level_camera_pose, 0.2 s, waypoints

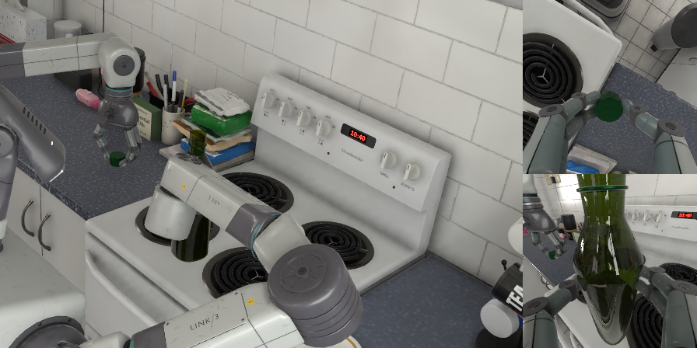R -48 743 1293, 11 31 94, 99 -1 -11, 67, tips 0 -43 145, 12 41 146, -12 41 146. L -236 822 1535, 0 100 0, -94 0 33, 25, tips 0 22 144, 12 -20 146, -12 -21 146. Camera 964, 5 47 88, 99 -11 0
R488686573511531594599499489067t500500500i500500500m500500500 L441705634500600500406500533025t500500500i500500500m500500500

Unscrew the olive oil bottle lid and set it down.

R513685554551531580585499447052t500534491i500471493m500472494 L432732646500600499406500534011t500471485i500521492m500525489
